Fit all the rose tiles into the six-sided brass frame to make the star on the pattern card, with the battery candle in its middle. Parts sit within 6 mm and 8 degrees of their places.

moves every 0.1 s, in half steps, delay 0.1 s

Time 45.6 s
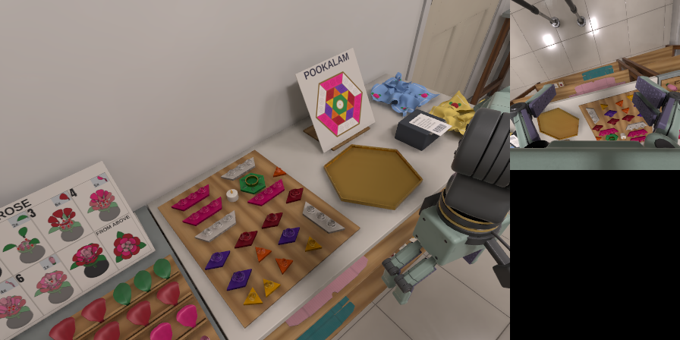C543 R560612306500600500406500467120e616590365

hold
B502502500
B506506501
B511512503
B517518505
B523525506
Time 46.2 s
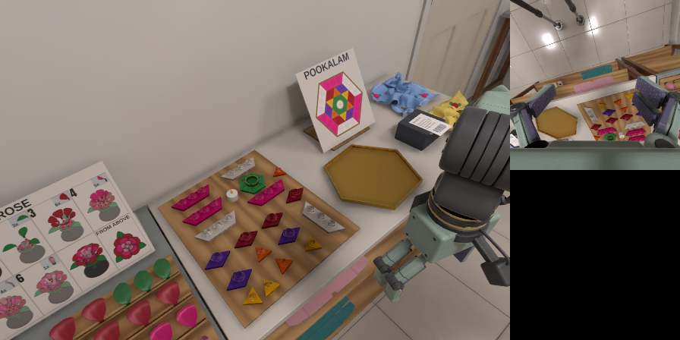C543 R556612307500600500406500467120e613590367

B528530506
B531534507
B534537508
B537541509
B539543510
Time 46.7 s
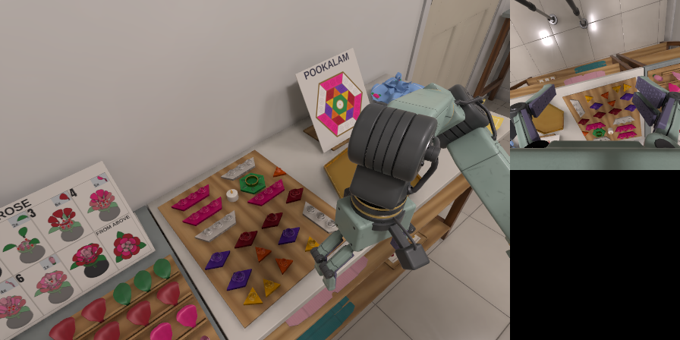C543 R536612313500600500406500465120e590590374

B541544510
B541544510
B540544509
B538542509
B535538509
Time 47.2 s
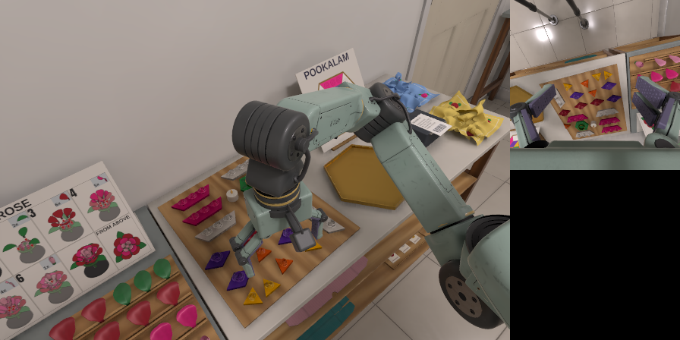C543 R502612321500600500408500461120e557590383

B533535508
B529531507
B524526506
B519520505
B513514503
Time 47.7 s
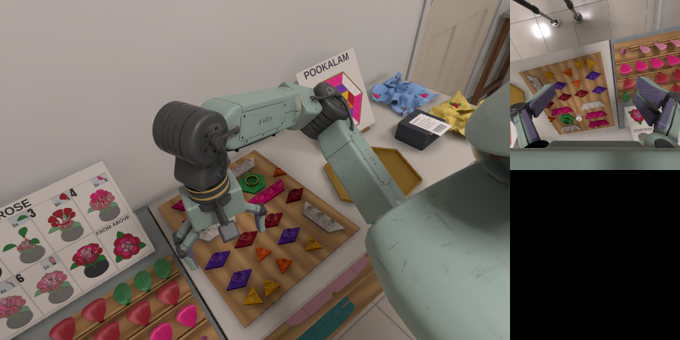C543 R479612326500600500409500459120e531590389

B508508502
hold
hold
hold
hold
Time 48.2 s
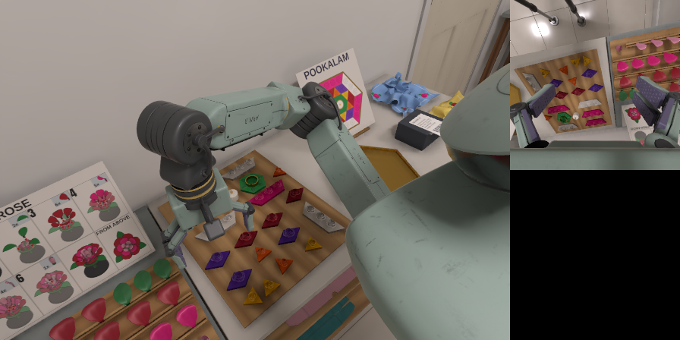C543 R476612326500600500409500458120e525590391

hold
R495506514500508500460
R489512527500516500460
R481520545500526500460
R476526561500532500460
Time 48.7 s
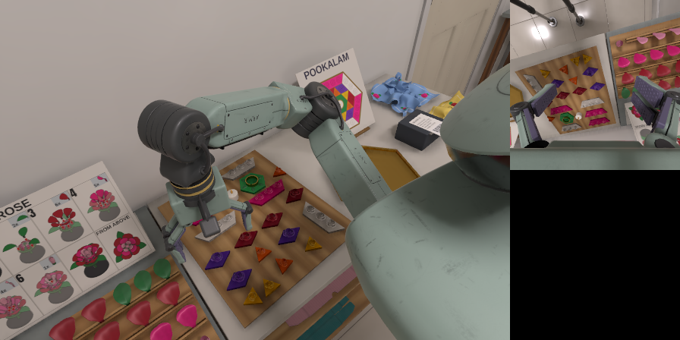C543 R474613330500600500406500465114e527591392

R472530573500538500460
R470532576500538500460
R470534576502536501460
R469534578502536501460
R469534581502538501467
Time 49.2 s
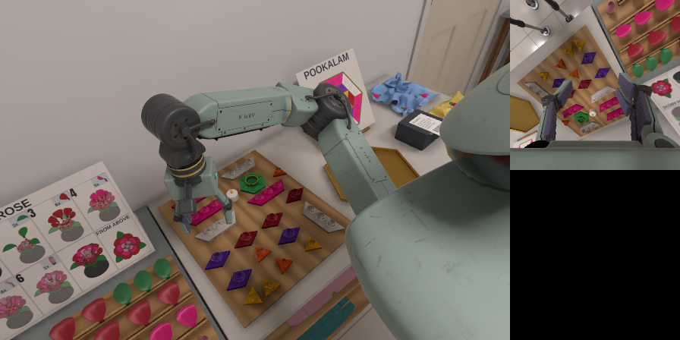C543 R467621347500600500400500494075e534595397

R469532578500536500500
R469532578502536501500
R468534580502538501500
R469534578502538501500
R469534578502536501500
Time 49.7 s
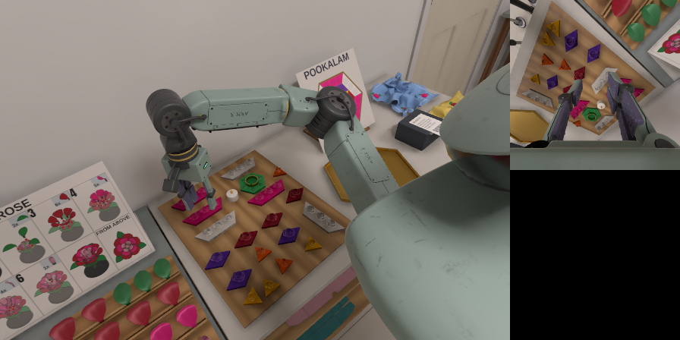C543 R458631370501600500405501531042e537599400

R469534578502536501500
R469532578502536501500
R469534578502538501500
R468532575501538503500
R470530569501536503500
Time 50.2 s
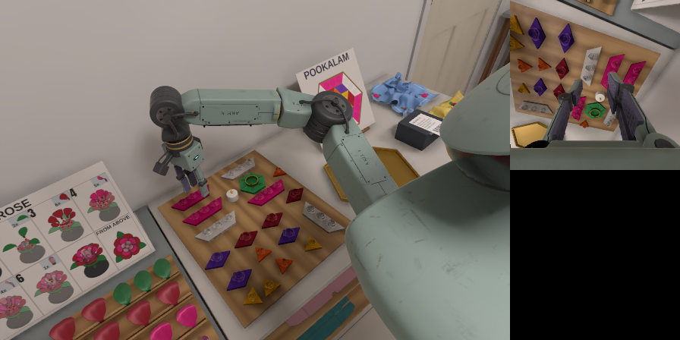C543 R450640390501600500421501561042e536602401

R475526562502534501500
R480520547502528501500
R485514533502520501500
R492508516
hold
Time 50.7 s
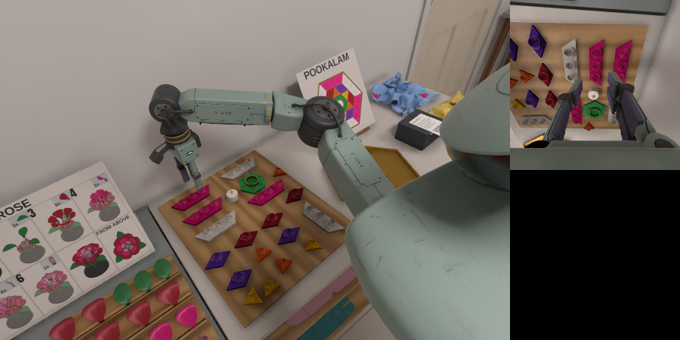C543 R445645404500600500438500579042e533605401

R500500500500500500500
R500498500
hold
hold
hold
R500504500
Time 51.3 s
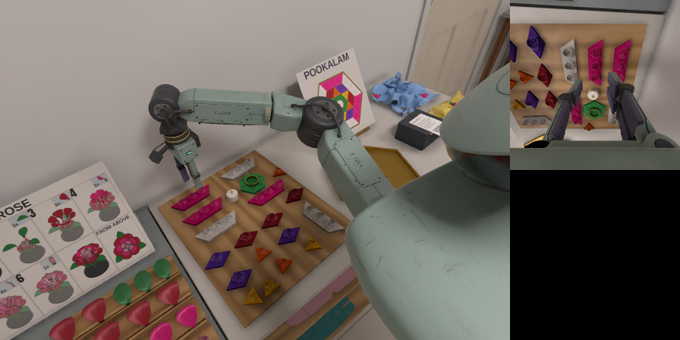C543 R445645404500600500438500579042e532605400

R500516500e500516500
R500532500e500534500
R500546500e500546500
R500552500e502550501
R500556500e502552501
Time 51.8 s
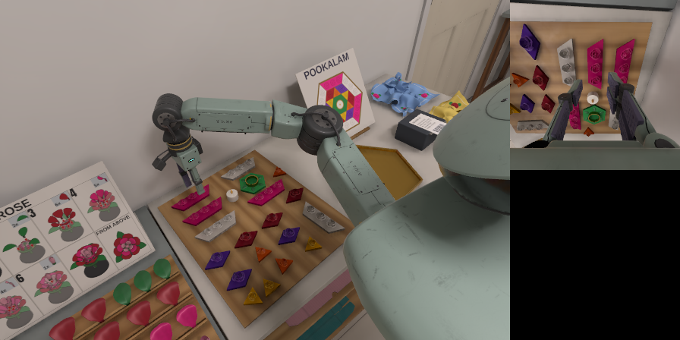C543 R445651404500600500438500579042e532611401

R500554500e502550501
R500550500e502548501
R500542500e500544500
R500542500e500544500
R500540500e500542500
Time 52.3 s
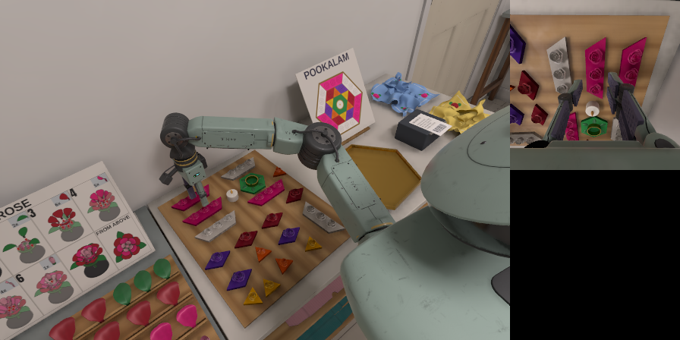C543 R445666404500600500438500579042e533624401

R500532500e498536499
R500514500e499522497
hold
hold
hold
